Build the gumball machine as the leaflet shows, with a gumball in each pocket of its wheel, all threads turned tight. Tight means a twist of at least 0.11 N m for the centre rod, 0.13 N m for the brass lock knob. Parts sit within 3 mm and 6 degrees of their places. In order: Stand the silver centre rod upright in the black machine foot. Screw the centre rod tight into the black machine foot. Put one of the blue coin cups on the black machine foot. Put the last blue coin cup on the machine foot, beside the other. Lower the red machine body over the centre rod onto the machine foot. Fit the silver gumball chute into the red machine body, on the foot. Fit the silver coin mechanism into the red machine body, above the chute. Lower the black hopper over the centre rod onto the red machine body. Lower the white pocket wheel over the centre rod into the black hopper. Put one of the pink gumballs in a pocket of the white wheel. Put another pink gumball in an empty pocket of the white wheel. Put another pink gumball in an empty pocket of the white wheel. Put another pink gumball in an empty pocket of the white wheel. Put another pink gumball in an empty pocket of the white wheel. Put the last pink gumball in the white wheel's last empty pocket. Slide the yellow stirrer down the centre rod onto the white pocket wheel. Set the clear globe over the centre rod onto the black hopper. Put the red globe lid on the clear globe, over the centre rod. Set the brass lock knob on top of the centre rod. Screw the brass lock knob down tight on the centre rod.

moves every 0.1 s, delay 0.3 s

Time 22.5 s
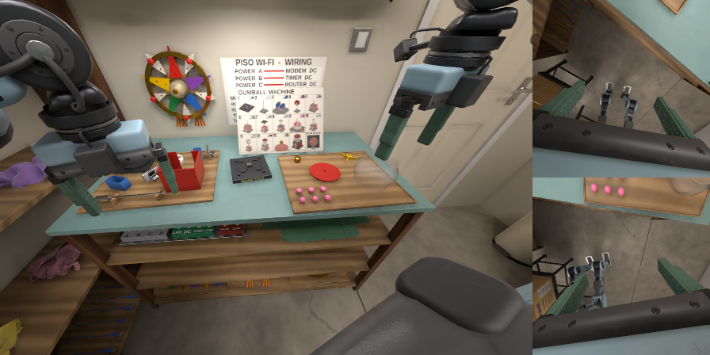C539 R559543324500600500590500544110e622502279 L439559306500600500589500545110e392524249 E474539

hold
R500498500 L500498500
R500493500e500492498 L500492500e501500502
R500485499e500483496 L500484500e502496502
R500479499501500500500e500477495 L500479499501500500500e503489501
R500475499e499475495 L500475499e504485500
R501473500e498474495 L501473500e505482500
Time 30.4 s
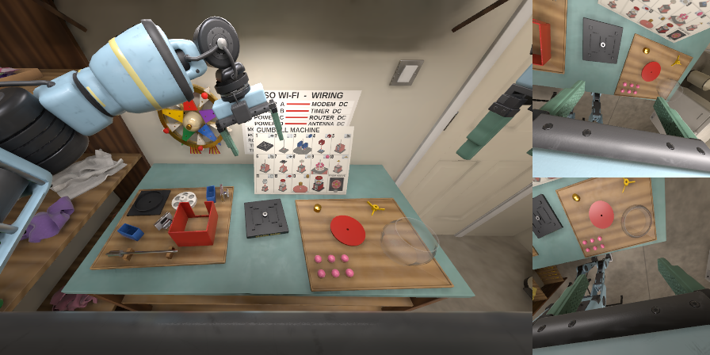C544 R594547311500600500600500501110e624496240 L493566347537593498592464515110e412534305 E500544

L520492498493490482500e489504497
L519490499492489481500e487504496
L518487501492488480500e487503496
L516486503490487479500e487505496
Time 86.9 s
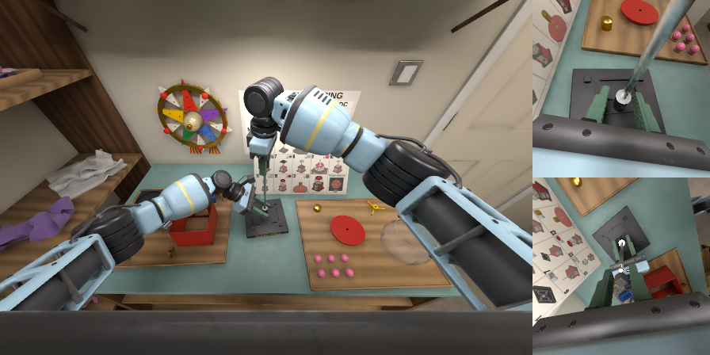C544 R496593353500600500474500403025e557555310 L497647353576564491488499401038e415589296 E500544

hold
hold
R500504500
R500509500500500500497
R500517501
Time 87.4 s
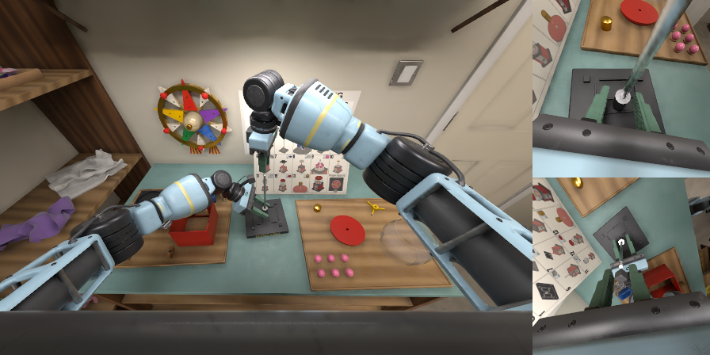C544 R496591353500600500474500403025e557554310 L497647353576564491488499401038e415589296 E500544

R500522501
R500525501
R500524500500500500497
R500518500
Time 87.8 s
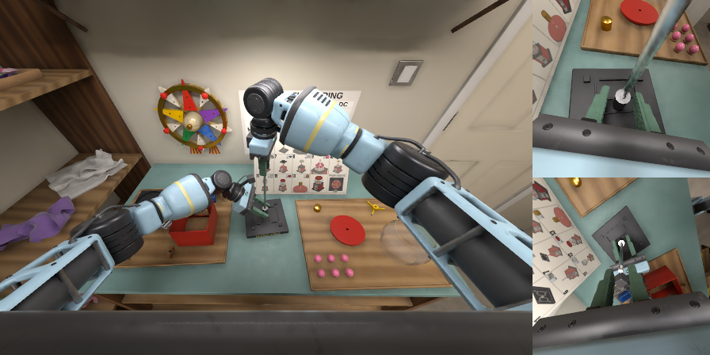C544 R496598353500600500474500403022e557558309 L497647353576564491489499401038e415589296 E500544

R500512500500497500500
R500505500500478500500
R500502500500457500500e502494502
R499500500500447500500
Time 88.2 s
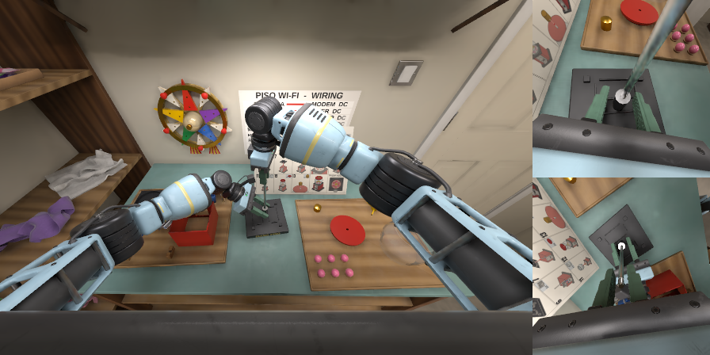C544 R496606353500600500476500403019e558562309 L497647353576564491488499401038e415589296 E500544

R500500500500445499500
R500500500500445500500
R500500500500446500500e502494501
R500500500500446500500
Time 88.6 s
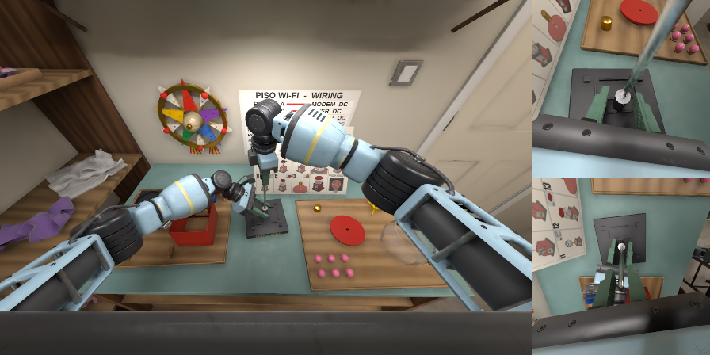C544 R495606353500600500546500411019e558560309 L497647353576564491488499401038e415589296 E500544

R500499500500445499500
R500500500500445499500
R500500500500446500500e502494501
R500500500500446500500
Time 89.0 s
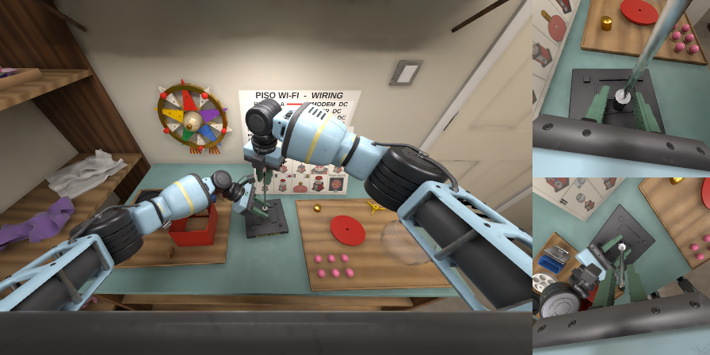C544 R495606353500600500597500474019e559558309 L497646353576564491488499401038e415589296 E500544

R501500500501446500500
R500500500501445500500
R500500500500449499500e500495500
R500500500500468499500
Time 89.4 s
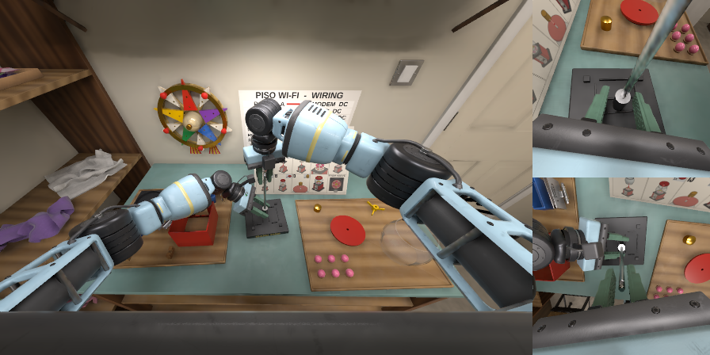C544 R496606353499600500579500561019e559556310 L497646352576564491488499401038e414589296 E500544

R500500500500489500500
hold
R500500500500501500481
hold
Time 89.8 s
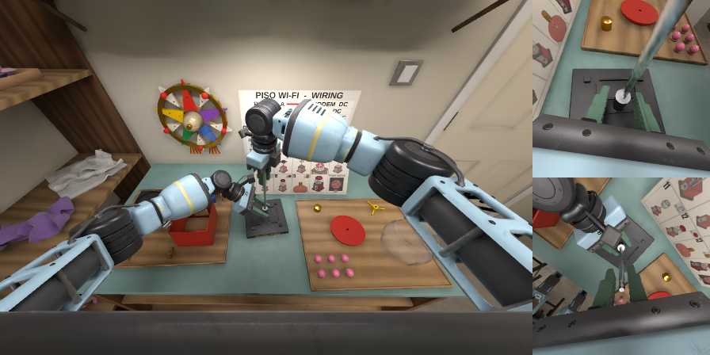C544 R496606353500600500549500587019e560555310 L497646352576564491489499401038e415589296 E500544

R500500500500500500500
hold
R500500500500504500500
R500500500500523500500
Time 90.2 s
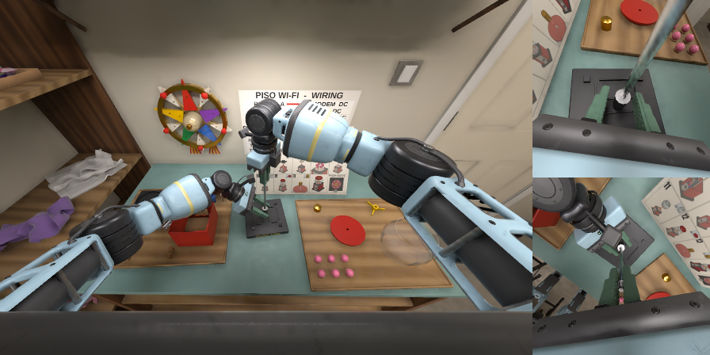C544 R496606353500600500550500587007e560555310 L497646352576564491488499401038e414589296 E500544

R500500500500543500500
R500500500500552500500
R500500500500554501500e500501500
R500500500500555501500
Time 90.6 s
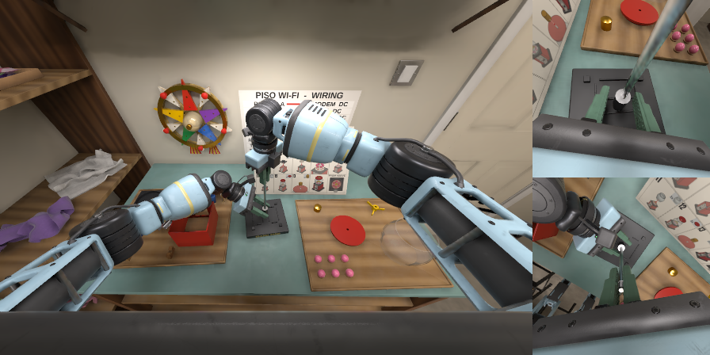C544 R496606353500600500582500558008e559556309 L497646352576564491488499401038e415589296 E500544

R499500499499555501500
R499500499499555501500
R499500500500554501500
R499500500500554501500e500503500
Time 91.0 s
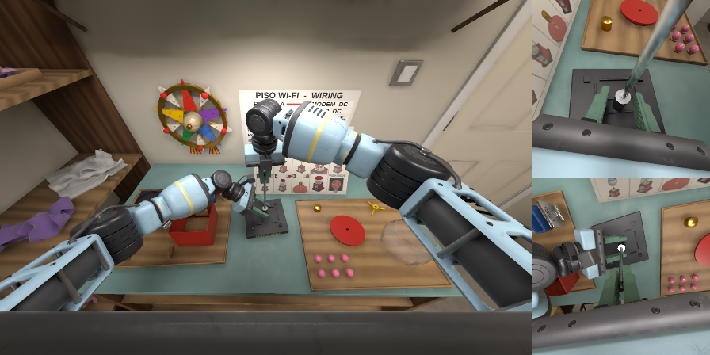C544 R496606353500600500599500489008e559557309 L497647353576564491488499401038e415589296 E500544

R500500500500555501500
R499500500500555501500
R500500501500555501500
R500500501501554501500e500503499
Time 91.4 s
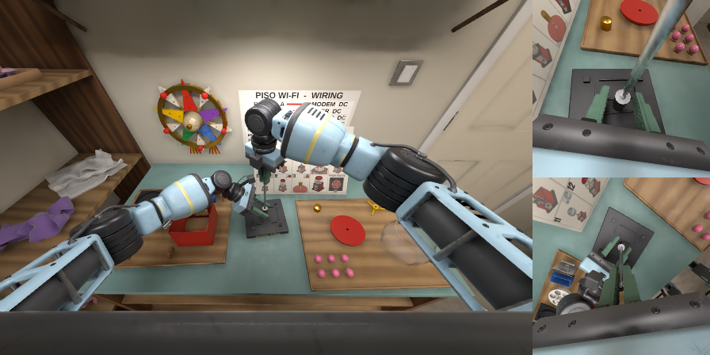C544 R496606353500600499551499414008e558559309 L497646352576564491488499401038e415589296 E500544

R500500500501551500500
R500500501500532500500
hold
R501500500501502500500
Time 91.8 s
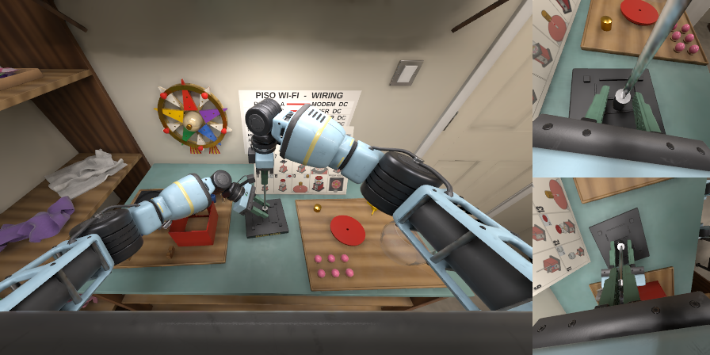C544 R495606353500600500478500402007e558561309 L497647353576564491489499401038e415589296 E500544

hold
hold
R500500500501500500519 L500500500500500500462
hold
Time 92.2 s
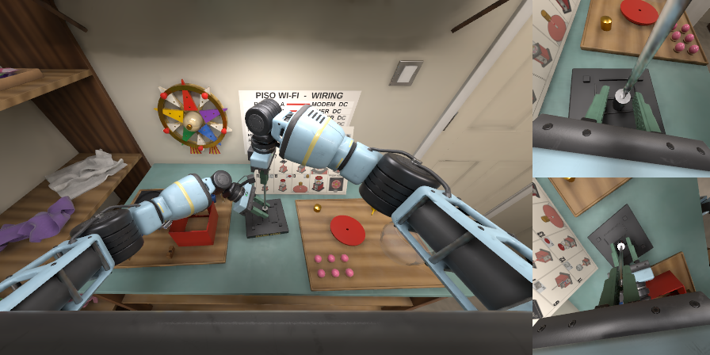C544 R495606353500600500475500403007e558562309 L497647353576564491488499401038e415589296 E500544

hold
R500500500500500500500
L500500500500501500500
L500500500500505500500
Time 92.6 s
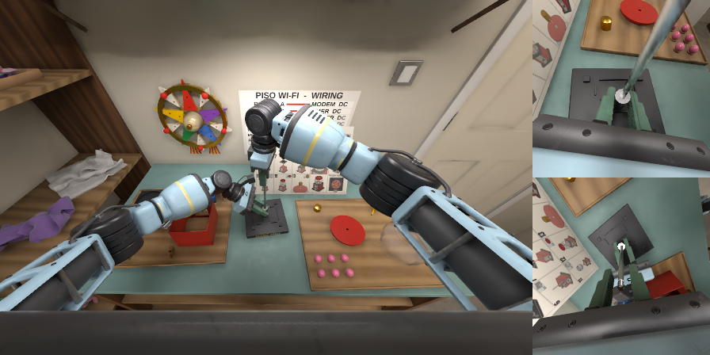C544 R495606353500600500474500403026e558562309 L496647353576564491488499401020e415589296 E500544

L500500500500509500500
L500500500500510500500
L500500500501510500500
L500500500501510500500
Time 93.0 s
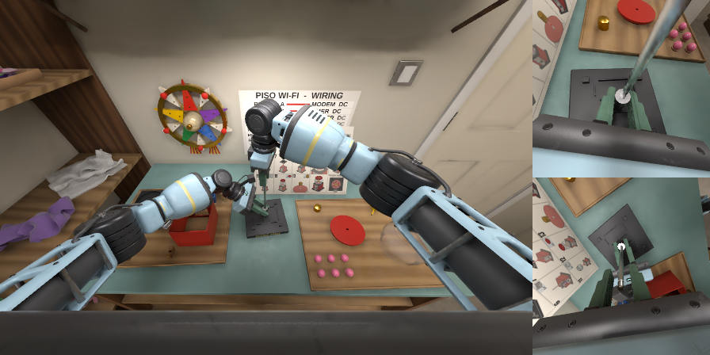C544 R495606353500600500474500403026e558562309 L496647353575564486482499402020e418588297 E500544

L500500500500508500500
hold
L500500501501502500500
hold
